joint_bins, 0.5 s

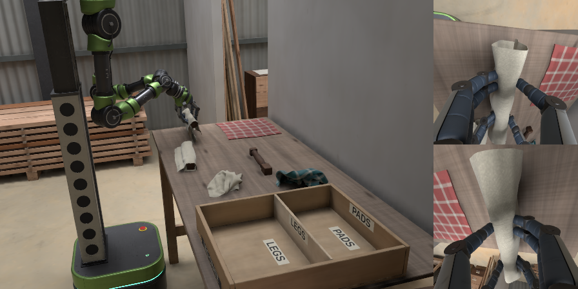R joints -35 -12 121 -29 -62 -138, 451 -36 99, 25 9 -96, -97 6 -24, 29, tips 0 -27 146, 12 18 147, -12 19 148. L joints -25 -15 123 -18 -57 -151, 456 76 98, 24 -11 -96, 97 -1 24, 27, tips 0 25 145, 12 -18 147, -12 -19 147. Torso joints 704. Base. Camera 104 -1969 685, 23 91 -35, 97 -26 -4

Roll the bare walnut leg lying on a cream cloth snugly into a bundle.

120 122 135 102 141 144 28 128 128 128 128 128 128 128 128 128 121 120 137 102 146 147 24 128 128 128 128 128 128 128 128 128 128 128 128 128
